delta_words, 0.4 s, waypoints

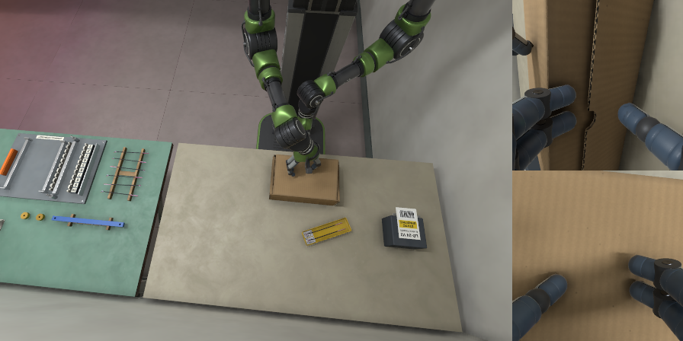R 164 874 329, -1 98 -20, -100 -3 -9, 49, tips 0 -33 146, 12 33 146, -12 33 147. L 175 905 428, -6 64 -76, 6 77 64, 33, tips 0 25 145, 12 -26 147, -12 -24 146. Base. Camera 995, -1 94 35, 100 1 0

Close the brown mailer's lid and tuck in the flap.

R right 1 down 27 away 7 tipaway 0 open 2t500498500i500500500m500500500 L right 1 down 7 near 21 tipnear 8 tipleft 1 close 1t500500500i500501500m500500501 B500500500
